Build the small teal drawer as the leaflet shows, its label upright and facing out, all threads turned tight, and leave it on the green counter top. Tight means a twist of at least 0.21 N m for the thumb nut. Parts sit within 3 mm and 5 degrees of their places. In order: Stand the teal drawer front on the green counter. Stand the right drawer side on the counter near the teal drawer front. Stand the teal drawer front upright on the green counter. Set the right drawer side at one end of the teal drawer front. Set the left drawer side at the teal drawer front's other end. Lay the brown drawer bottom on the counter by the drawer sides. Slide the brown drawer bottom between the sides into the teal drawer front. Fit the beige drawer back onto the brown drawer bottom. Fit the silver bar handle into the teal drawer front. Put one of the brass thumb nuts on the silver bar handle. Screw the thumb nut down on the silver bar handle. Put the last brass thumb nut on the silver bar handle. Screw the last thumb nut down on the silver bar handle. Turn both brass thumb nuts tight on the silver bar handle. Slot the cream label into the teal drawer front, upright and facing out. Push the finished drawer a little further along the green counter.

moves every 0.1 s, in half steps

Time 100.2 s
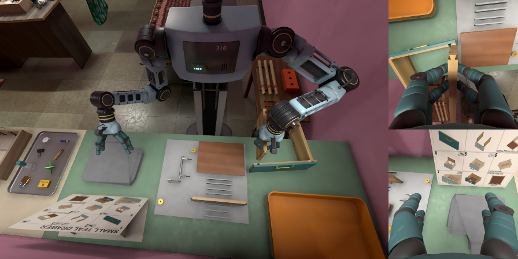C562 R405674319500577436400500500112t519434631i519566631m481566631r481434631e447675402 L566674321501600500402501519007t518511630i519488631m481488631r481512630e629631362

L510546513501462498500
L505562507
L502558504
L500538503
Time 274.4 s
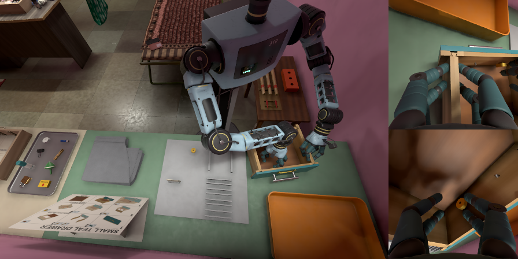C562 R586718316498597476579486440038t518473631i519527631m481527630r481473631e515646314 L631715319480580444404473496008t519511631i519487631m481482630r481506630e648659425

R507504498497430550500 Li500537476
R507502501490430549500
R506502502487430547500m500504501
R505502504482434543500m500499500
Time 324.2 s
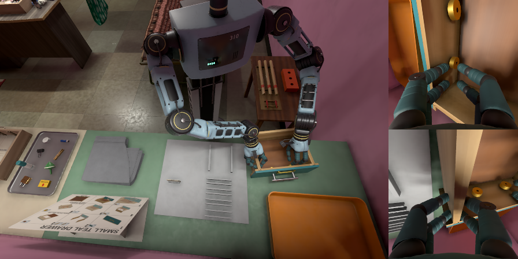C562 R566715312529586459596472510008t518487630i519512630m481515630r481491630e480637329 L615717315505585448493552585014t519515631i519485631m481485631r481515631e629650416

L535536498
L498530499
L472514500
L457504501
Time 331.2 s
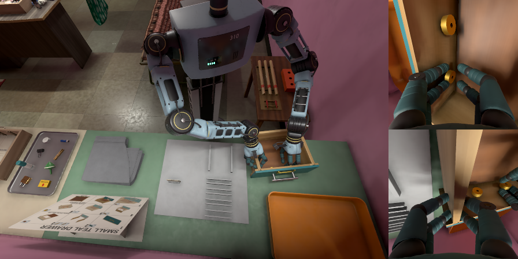C562 R566715312529586459596473510008t518487630i519511630m481515630r481491630e480637329 L607722314505585448493553585014t519515631i519485631m481485631r481515631e624655414

L450498500
L467482499m500501500
L493458499
L531454503
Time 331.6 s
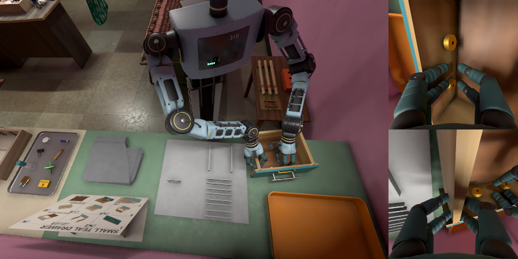C562 R566715312529586459596472510008t518487630i519512630m481515630r481491630e480637329 L602721314504585448493552585014t519515631i519485631m481485631r481515631e623656413

L566468506
L591490506
L597506506
L571526505
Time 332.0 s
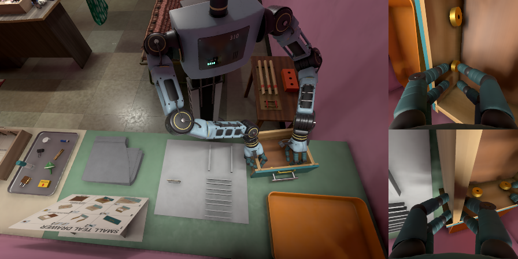C562 R566715312529586459596473510008t518487630i519511630m481515630r481491630e480637329 L614717314504585448493552585014t519515631i519485631m481485631r481515631e628651416

L536540504
L499532502
L472516500
L459504499
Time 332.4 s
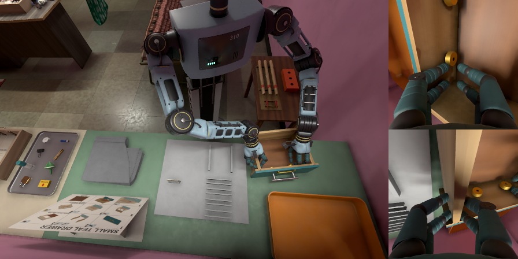C562 R566715312529586459596472510008t518487630i519511630m481515630r481491630e480637329 L618722314504585448493552585014t519515631i519485631m481485631r481515631e627652416

L453504500
L452506501
L453504500
L453496500
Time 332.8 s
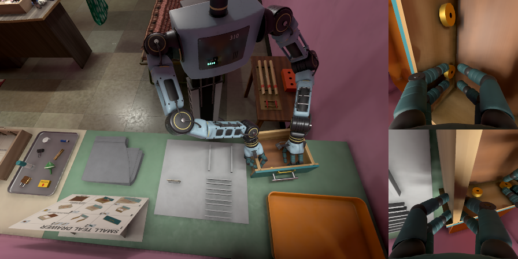C562 R566715312529586459596472510008t518487630i519511630m481515630r481491630e480637329 L611723314504585448493552585014t519515631i519485631m481485631r481515631e625654415

L453490500
L450496500
L452500499
L469482500e499500492
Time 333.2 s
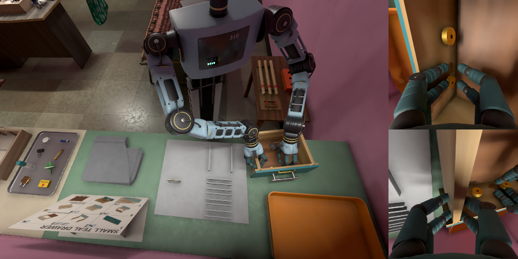C562 R566715312529586459596472510008t518487630i519511630m481515630r481491630e480637329 L603722314505585448493553585014t519515631i519485631m481484631r481515631e622657414

L493460502
L533460504
Ri500463473m500462471 L560476506
L556492505
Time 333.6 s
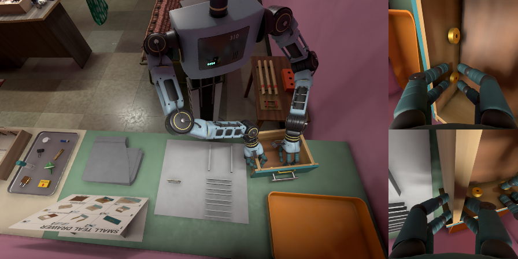C562 R566715312529586459596472510008t518487630i519511630m481515630r481491630e480637329 L606717314504585448493552585014t519515631i519485631m481485631r481515631e626654415

hold
hold
hold
hold
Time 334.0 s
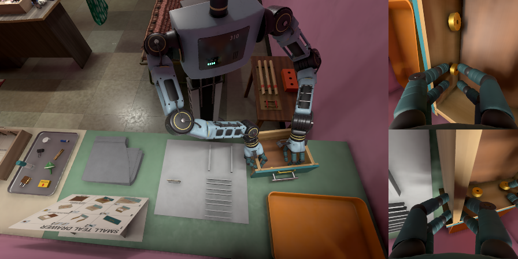C562 R566715312529586459596473510008t518487630i519511630m481515630r481491630e480637329 L610717314504585448493552585014t519515631i519485631m481485631r481515631e627652415

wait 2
R497500503 L499502502499500507500
R497504503 L502506501498500514500
L504512501498500524500
L506514502497502531500
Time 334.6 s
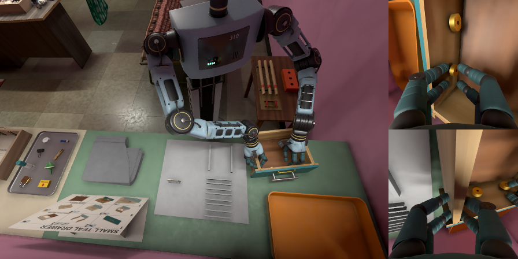C562 R566715312529586459596472510008t518487630i519511630m481515630r481491630e480637329 L611718314499585447490552585014t519515631i519485631m481485631r481515631e627652416

R497504500 L504512501497502531500
L504508501498502527500
L503504500499500517500
hold
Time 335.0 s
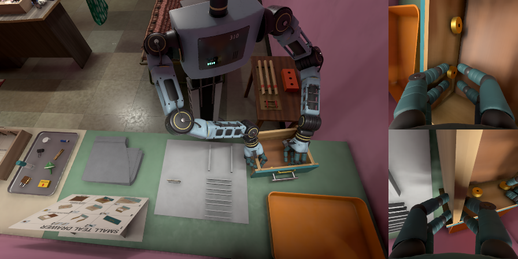C562 R566715312529586459596472510008t518487630i519511630m481515630r481491630e480637329 L611720314486583446483551584014t519515631i519485631m481485631r481515631e629651416

L500500500
L499500502499500502500
hold
hold
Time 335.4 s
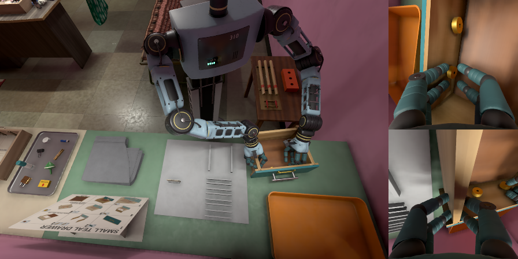C562 R566715312529586459596472510008t518487630i519511630m481515630r481491630e480637329 L611720314483582446481551584014t519515631i519485631m481485631r481515631e629651417

hold
L494510500
L492524501
L487536500
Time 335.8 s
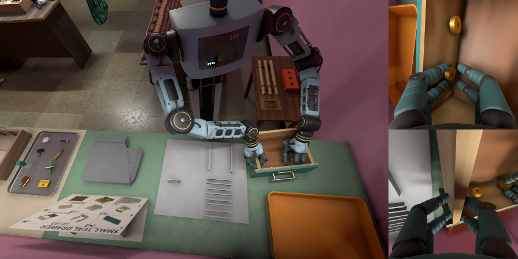C562 R566715312529586459596472510008t518487630i519511630m481515630r481491630e480637329 L611722314483582446481551584014t519515631i519485631m481485631r481515631e628651416

L487536500
L490528499
hold
R499504502
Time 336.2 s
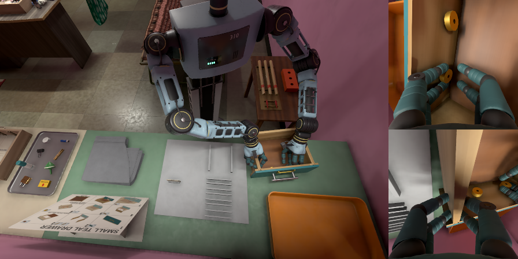C562 R566715312529586458596472510008t518487630i519511630m481515630r481491630e480637329 L611726314484582445481552583015t519515631i519484631m481484631r481515631e626653415

hold
hold
L492508501503502490500m500502500
L492508501505502478500
L492508501504500470500i500502500m500503501
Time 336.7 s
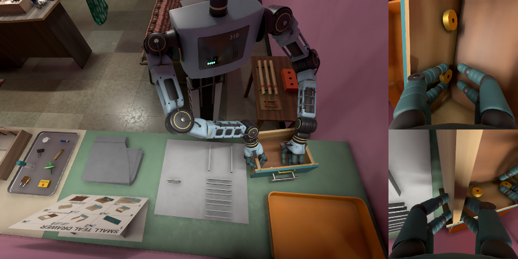C562 R566715312529586458596472510008t518487630i519511630m481515630r481491630e480638329 L611726314487583445483553583015t519515631i519484631m481484631r481515631e626653415

L492508501504500470500
L492508501504500477500m500503500
Lm500503500
Li500503499
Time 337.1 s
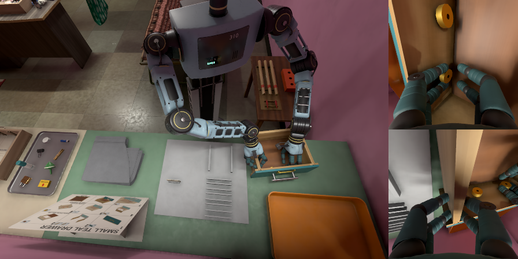C562 R566715312529586458596472510008t518487630i519511630m481515630r481491630e480638329 L611726314499584446490553584015t519515631i519484631m481484632r481515631e624655415

hold
Lm500503499
Li500503500
Lm500503499
hold
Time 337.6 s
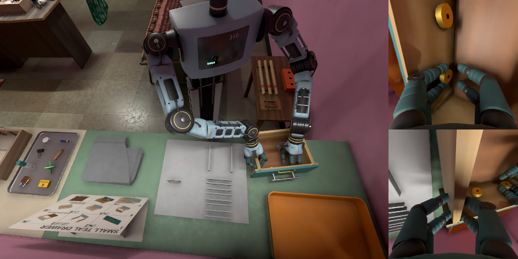C562 R566715312529586458596472510008t518487630i519511630m481515630r481491630e480638329 L611726314500584446491553584014t519515631i519484631m481485631r481515631e624655415

Li500503500
hold
L493508502502502494500i500504500
L493508502503502487500
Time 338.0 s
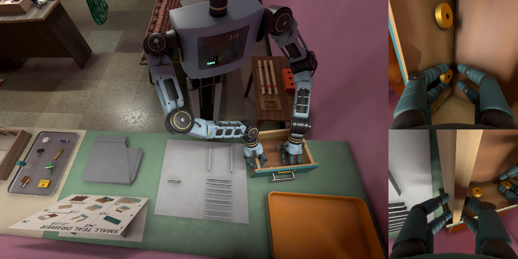C562 R566715312529586458596472510008t518487630i519511630m481515630r481491630e480638329 L611726314501584446491554584014t519515631i519485631m481485631r481515631e624655415

L493508502503500474500m500504500
L493508502505500463500
L496508502505500457500
L496508502505500460500
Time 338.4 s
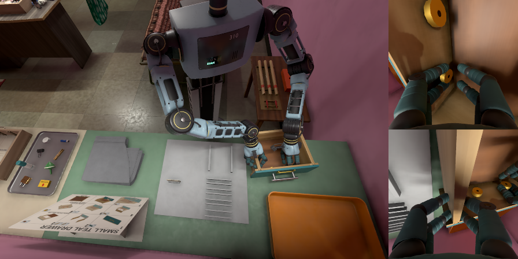C562 R566715312529586459596472510008t518487630i519511630m481515630r481491630e480638329 L611726314518583447502553585014t519515631i519485631m481485632r481515631e622657414

L496508502503500471500
L499508502504500483500m500503499
L496502502i500503499
L493490502
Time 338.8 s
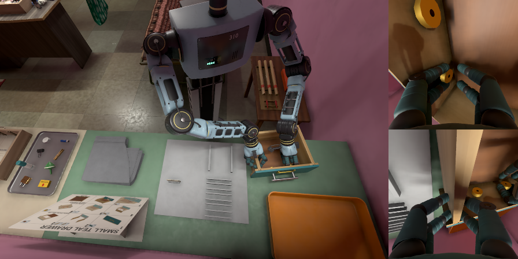C562 R566715312529586459596472510008t518487630i519511630m481515630r481491630e480638329 L611725314526582448508552585013t519515631i519485631m481485631r481515631e619659412

L490478502
L489466501
L486464501m500502499
Li500499500m500500499
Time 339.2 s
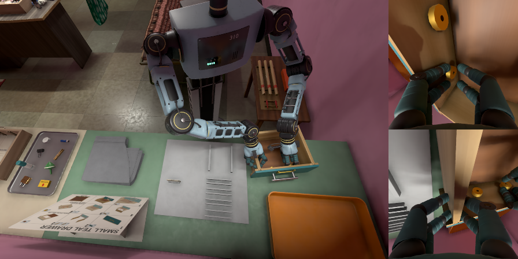C562 R566715312529586459596472510008t518487630i519511630m481515630r481491630e480638329 L609721314526582449508551586011t519515631i519488631m481488631r481515631e620658412

L497488500499500504500i500498500m500498500
L502490501498500512500
L504488501498500522500i500498500m500498501e522482508
L506486502499500533500
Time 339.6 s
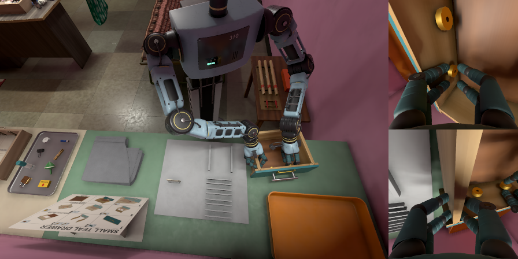C562 R566715312529586459596472510008t518487630i519511630m481515630r481491630e480638329 L609719314520583448504552585013t519515631i519485631m481486631r481515631e622657413

L509484502499500536500
L506484502499500533500
L504486501498500524500
hold
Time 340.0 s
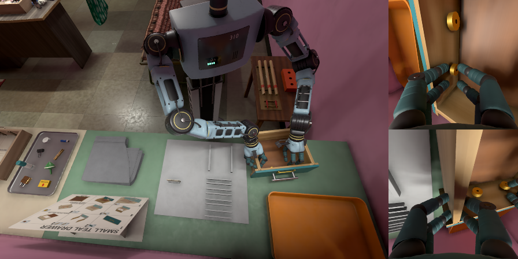C562 R566715312529586459596472510008t518487630i519511630m481515630r481491630e480638329 L610717314505585448494553585014t519515631i519485631m481485631r481515631e626653415

hold
hold
hold
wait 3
L537502502
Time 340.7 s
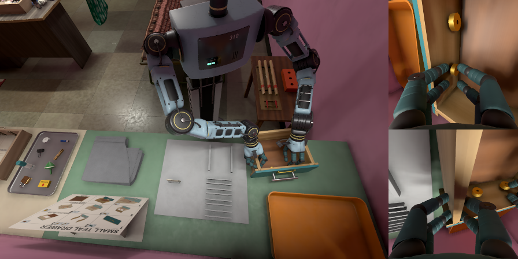C562 R566715312529586459596472510008t518487630i519511630m481515630r481491630e480638329 L610717314504585447494553585014t519515631i519485631m481485631r481515631e626653416

L569508505
L569524505
L539538504
L507534501
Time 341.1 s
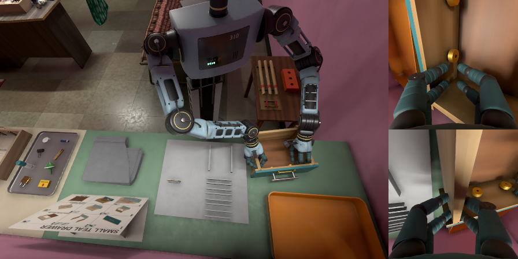C562 R566715312529586459596472510008t518487630i519511630m481515630r481491630e480638329 L619719315504585447494553585014t519515631i519485631m481485631r481515631e628651416

L487518500
L476500501
L469494500
L463496500
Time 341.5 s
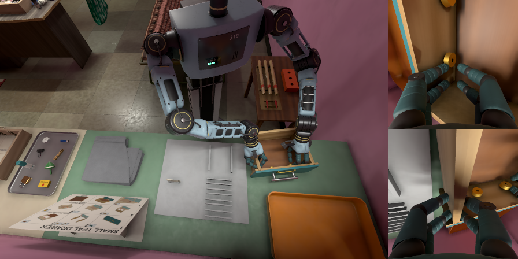C562 R566715312529586459596472510008t518487630i519511630m481515630r481491630e480638329 L617722315504585447494553585014t519515631i519484631m481485631r481515631e627653416

L462504499
L456506500
L453506500i500502500
L454500498
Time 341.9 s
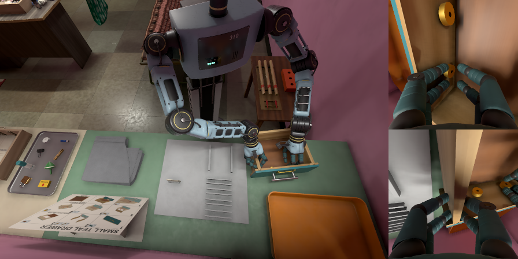C562 R566715312529586459596472510008t518487630i519511630m481515630r481491630e480638329 L612723315504585447494553585015t519515631i519484631m481485631r481515631e624655415

L460492498
L462494499
L462502499
L464508499i500499500
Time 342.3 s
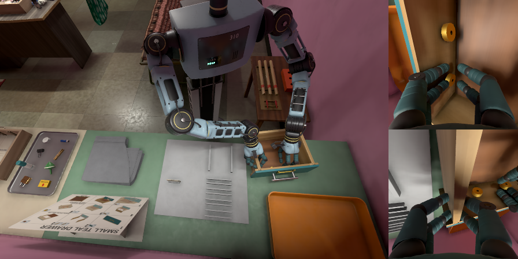C562 R566715312529586459596472510008t518487630i519511630m481515630r481491630e480638329 L605722314504585447494553585013t519515631i519486631m481484631r481515631e622657415

L467508499
L477502499
L487490500
L496474502
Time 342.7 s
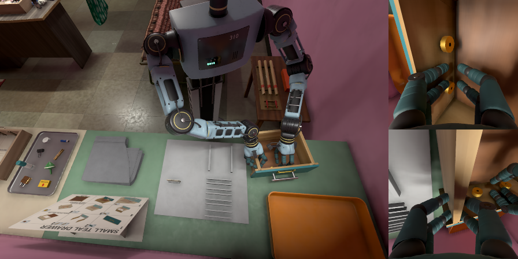C562 R566715312529586459596472510008t518487630i519511630m481515630r481491630e480638329 L601723314504585448494553585014t519515631i519485631m481485631r481515631e621658414

L509462502
L537462502
L570472504
L597490506
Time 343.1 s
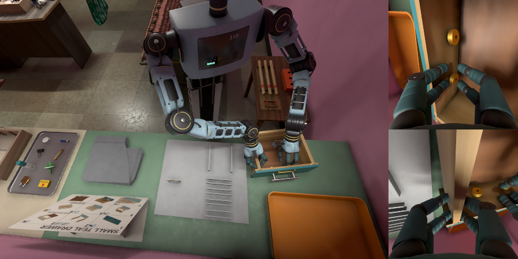C562 R566715312529586459596472510008t518487630i519511630m481515630r481491630e480638329 L606717314504585448494553585014t519515631i519485631m481485631r481515631e624655415

L604506506
L579526506
L541540503
L514536502
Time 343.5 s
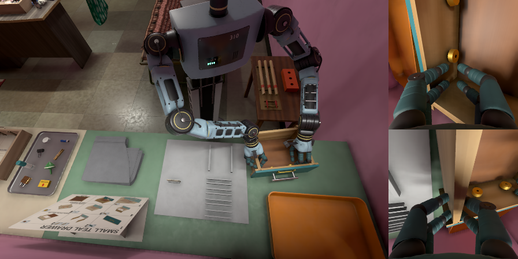C562 R566715313529586459596472510008t518487630i519511630m481515630r481491630e480638329 L619719315504585447494553585014t519515631i519485631m481485631r481515631e627652417

hold
hold
hold
hold
hold
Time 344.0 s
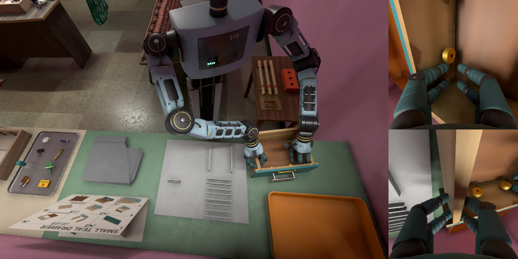C562 R566715313529586459596472510008t518487630i519511630m481515630r481491630e480638329 L620723315504585447494553585014t519515631i519485631m481485631r481515631e627653416

L490498499
L482496500
L474494499e498500496
L469492500
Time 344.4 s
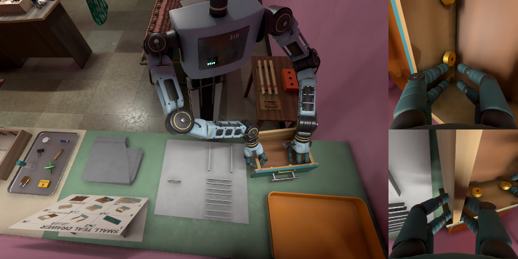C562 R566715312529586459596472510008t518487630i519511630m481515630r481491630e480637329 L619723315504585448494553585014t519515631i519484631m481485631r481515631e626653416

L464496499i500501500
L459502499
L456506500
L452506499
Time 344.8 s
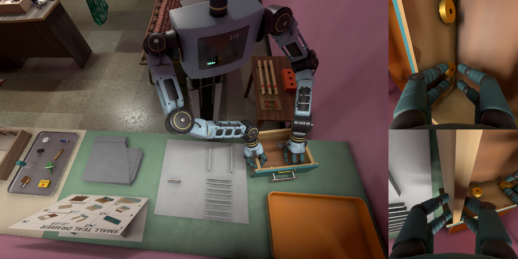C562 R566715313529586459596472510008t518487630i519511630m481515630r481491630e480637329 L612723315504585447494553585015t519515631i519484631m481485631r481515631e625654416

L454500498i500502500
L460492498
L462494499i500500501
L462502499i500499500
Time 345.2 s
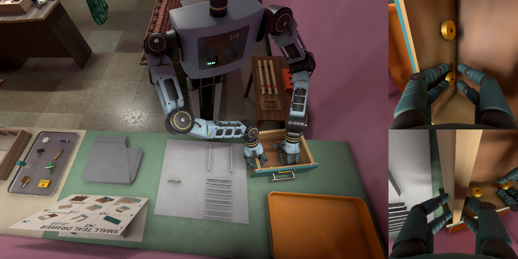C562 R566715313529586459596472510008t518487630i519511630m481515630r481491630e480637329 L607722314504585447494553585013t519515631i519485631m481484631r481515631e623656415

L463508498
L467508499
L477502499
L486490501
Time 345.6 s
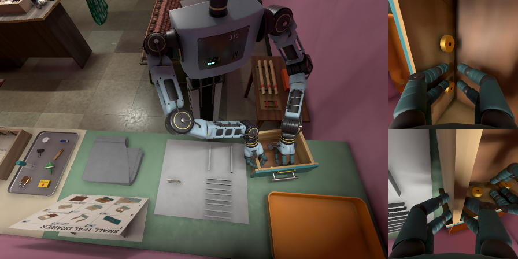C562 R566715313529586459596472510008t518487630i519511630m481515630r481491630e480637329 L601723314504585447494553585014t519515631i519485631m481485631r481515631e621658414

L496474502
L509462502
L536464504
L563476506
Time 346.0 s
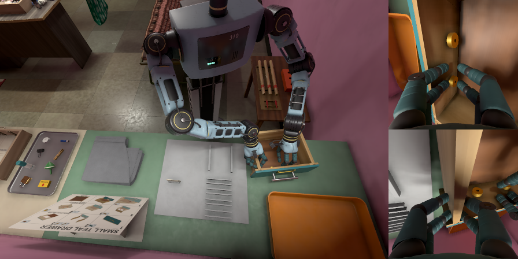C562 R566715313529586459596472510008t518487630i519511630m481515630r481491630e480637329 L603718314504585447494553585014t519515631i519484631m481485631r481515631e623656415

L559488505
hold
hold
hold
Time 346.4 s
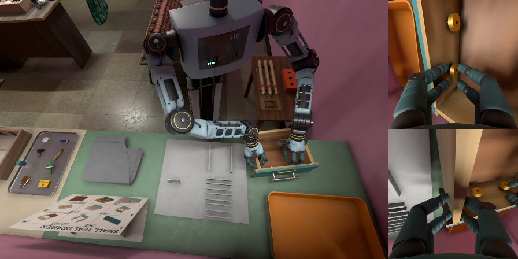C562 R566715313529586459596472510008t518487630i519511630m481515630r481491630e480637329 L610717315504585447494553585014t519515631i519484631m481485631r481515631e626654416

hold
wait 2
L537502502
L570506504
L570522504
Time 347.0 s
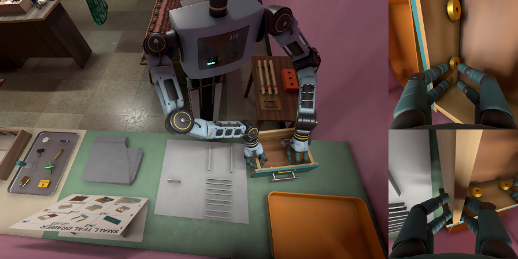C562 R566715313529586459596472510008t518487630i519511630m481515630r481491630e480637329 L617718315504585448494553585014t519515631i519484631m481485631r481515631e627652417

L541536503
L512534502
L496522502
L487508500
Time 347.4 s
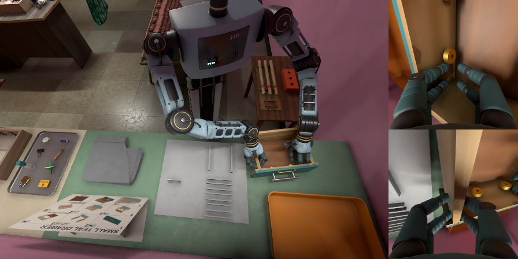C562 R567715313529586459596472510008t518487630i519511630m481515630r481491630e480637329 L620722315504585447494553585014t519515631i519484631m481485631r481515631e627653417

L482500500
L479494500
L476492501i500501500
L474494499i500501500
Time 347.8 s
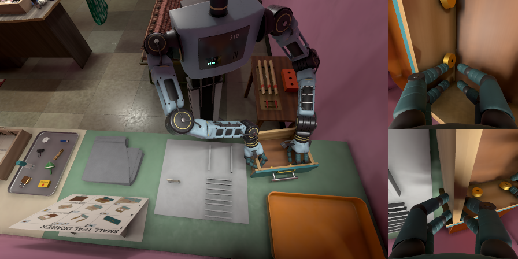C562 R566715313529586459596472510008t518487630i519511630m481515630r481491630e480637329 L618722315504585447494553585015t519515631i519484631m481485631r481515631e626653417

L473496498
L473502498500500500500
L473504498i500502500
L474506499
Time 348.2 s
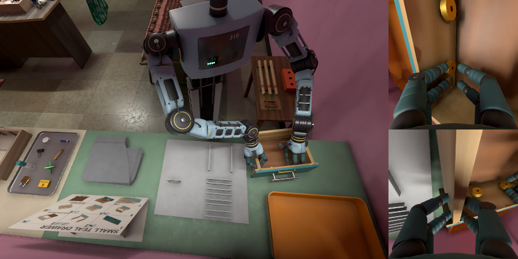C562 R566715313529586459596472510008t518487630i519511630m481515630r481491630e480637329 L613722315504585447493553585015t519515631i519484631m481485631r481515631e625654416

L476506501
L477504499i500502500
L477500499
L476496501
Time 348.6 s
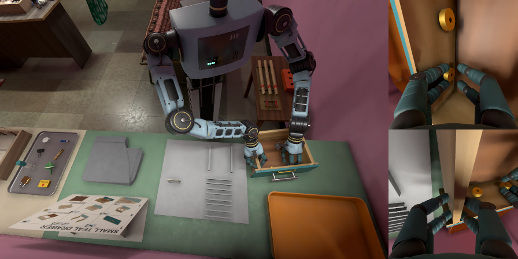C562 R566715313529586459596472510008t518487630i519511630m481515630r481491630e480637329 L610723314504585447493553585013t519515631i519486631m481485631r481515631e623656416

L476494501i500499500
L474494499
L474494499
L473498498
